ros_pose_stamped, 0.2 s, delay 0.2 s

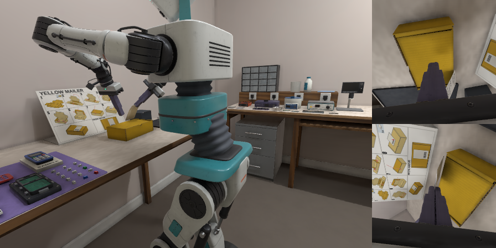R 514 -132 161, 58 49 -66, -72 -8 -69, 0. L 511 -15 132, 4 -38 -93, 100 9 0, 0. Base. Camera -343 623 300, 55 -80 -23, -83 -56 -4
right_pose: {position: {x: 0.5140, y: -0.1324, z: 0.1606}, orientation: {x: -0.729, y: 0.545, z: -0.094, w: 0.404}}
right_gripper: {position: 0.0002}
left_pose: {position: {x: 0.5110, y: -0.0146, z: 0.1315}, orientation: {x: 0.663, y: 0.723, z: -0.129, w: 0.143}}
left_gripper: {position: 0.0000}
base: {forward: 0.0000, left: 0.0000, turn_left: 0.000}

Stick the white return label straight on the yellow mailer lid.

right_pose: {position: {x: 0.4990, y: -0.0901, z: 0.1608}, orientation: {x: -0.727, y: 0.558, z: -0.082, w: 0.391}}
right_gripper: {position: 0.0000}
left_pose: {position: {x: 0.5111, y: -0.0145, z: 0.1316}, orientation: {x: 0.663, y: 0.723, z: -0.130, w: 0.143}}
base: {forward: -0.0001, left: 0.0000, turn_left: 0.000}
